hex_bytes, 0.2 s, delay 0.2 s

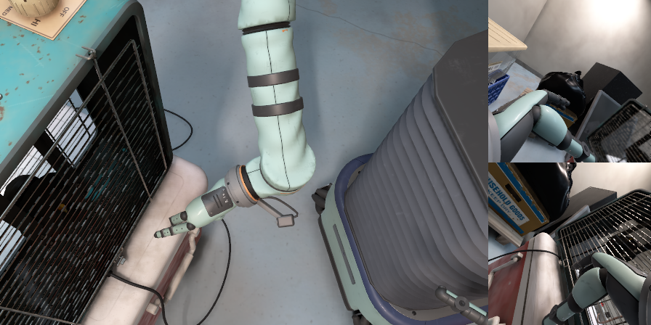R -53 681 199, -45 89 6, -78 -36 -51, 61, tips 13 -11 103, 13 89 104, 5 37 63. L 222 443 8, -95 12 29, 28 -12 95, 81, tips 13 10 103, 18 -89 104, 3 -89 105. Camera 1117, 6 91 41, 100 -7 0

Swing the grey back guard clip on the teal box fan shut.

81486183784E71B6883F7800800800800800800800800800800800800800800800000800800800800800800800800800
